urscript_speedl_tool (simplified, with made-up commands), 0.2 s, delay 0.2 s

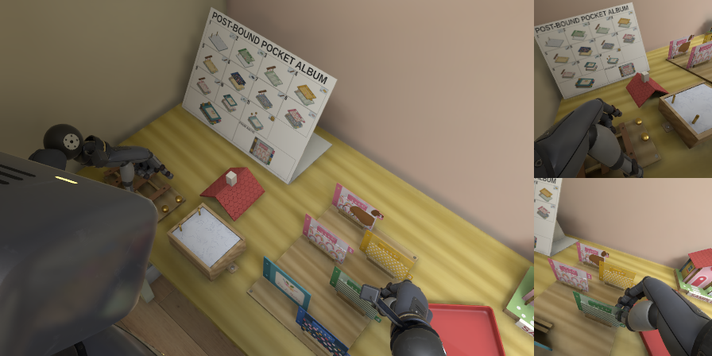R 230 808 308, -30 91 29, 68 0 73, 0, tips 15 43 124, 23 54 125, 6 54 125, -10 40 60, -21 40 54. L -251 837 592, 30 91 -28, -67 0 -74, 66, tips 15 9 124, 15 -99 126, 6 -44 74, -10 -40 66, -21 -39 59. Base. Camera 896, 2 80 60, 100 -2 0

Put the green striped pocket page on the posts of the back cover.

right: speedl(in_tool([0.044, 0.001, -0.066, 0.07, 0.01, 0.03]), a=5)
right: rq_move(255)
right: set_thumb([0.000, 0.000, 0.000])
right: set_index([0.000, 0.000, 0.000])
right: set_middle([0.000, 0.000, 0.000])
right: set_ring([-0.002, 0.004, -0.005])
right: set_little([-0.001, 0.004, -0.005])
left: speedl(in_tool([0.000, 0.000, 0.000, 0.00, 0.00, 0.00]), a=5)
left: rq_move(80)
left: set_thumb([0.000, 0.000, 0.000])
left: set_index([0.000, 0.000, 0.000])
left: set_middle([0.000, 0.000, 0.000])
left: set_ring([0.000, 0.000, 0.000])
left: set_little([0.000, 0.000, 0.000])
set_base([0.000, 0.000, 0.00])
